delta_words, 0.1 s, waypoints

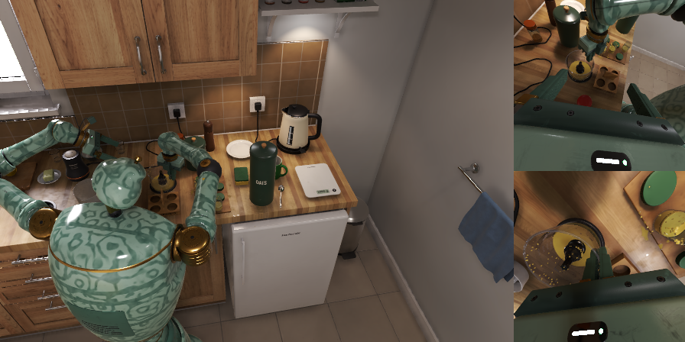R -359 1150 1234, -7 100 2, 95 7 -31, 4. L -542 936 1146, 75 62 21, 31 -5 -95, 110. Base. Camera 1215, 2 67 74, 100 -2 0

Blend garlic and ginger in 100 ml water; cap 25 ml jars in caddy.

R right 10 up 40 tipaway 0 close 3 L right 1 up 1 B500501500
